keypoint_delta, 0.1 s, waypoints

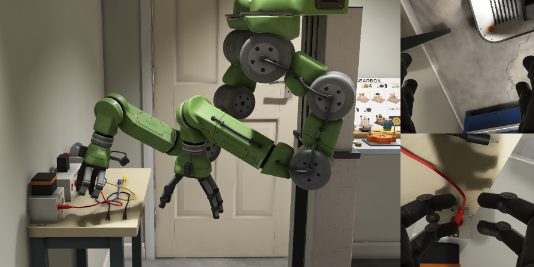R -320 478 1322, -30 94 -15, 34 -4 -94, 22, tips 18 -19 131, 18 19 131, -18 19 131, -18 -19 131. L -21 473 1234, -4 100 9, 95 7 -32, 126, tips 18 74 147, 18 -74 147, -18 -74 147, -18 74 147. Base. Camera 550, 0 22 98, 100 -1 0

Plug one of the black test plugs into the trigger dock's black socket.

R569497523452475474492496492t500500500i500501500r500500500 L500500500499501499499500499 B500500500
